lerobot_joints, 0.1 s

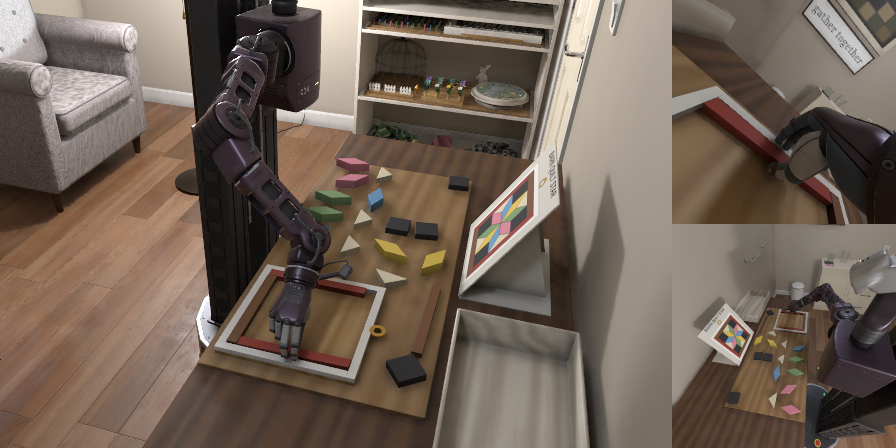R joints 79 72 -122 78 32 -61 123, 420 -599 36, 5 -25 -97, 20 -94 26, 25, tips 12 20 105, 20 58 106, 5 58 105, -9 34 51, -18 33 46. Torso joints 643. Base. Camera 827 -1297 824, -36 76 -54, 89 45 3
{"j1.pos": 79.1, "j2.pos": 72.4, "j3.pos": -122.2, "j4.pos": 78.1, "j5.pos": 32.5, "j6.pos": -60.6, "j7.pos": 122.7, "grip.pos": 32, "thumb_x.pos": 11.6, "thumb_y.pos": 19.9, "thumb_z.pos": 104.6, "index_x.pos": 20.1, "index_y.pos": 58.1, "index_z.pos": 105.8, "middle_x.pos": 4.9, "middle_y.pos": 57.7, "middle_z.pos": 105.4, "ring_x.pos": -8.7, "ring_y.pos": 34.4, "ring_z.pos": 50.8, "little_x.pos": -18.0, "little_y.pos": 33.4, "little_z.pos": 46.1, "t1.pos": 643.0, "forward.pos": 0.0, "left.pos": 0.0, "turn_left.pos": 0.0}

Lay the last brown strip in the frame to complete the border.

{"j1.pos": 79.2, "j2.pos": 72.5, "j3.pos": -122.2, "j4.pos": 78.1, "j5.pos": 32.4, "j6.pos": -60.6, "j7.pos": 122.7, "grip.pos": 32, "thumb_x.pos": 11.8, "thumb_y.pos": 19.9, "thumb_z.pos": 104.5, "index_x.pos": 20.1, "index_y.pos": 59.0, "index_z.pos": 105.8, "middle_x.pos": 4.9, "middle_y.pos": 57.7, "middle_z.pos": 105.3, "ring_x.pos": -8.7, "ring_y.pos": 34.4, "ring_z.pos": 54.1, "little_x.pos": -18.0, "little_y.pos": 32.4, "little_z.pos": 48.1, "t1.pos": 643.0, "forward.pos": -0.2, "left.pos": 0.1, "turn_left.pos": 0.0}
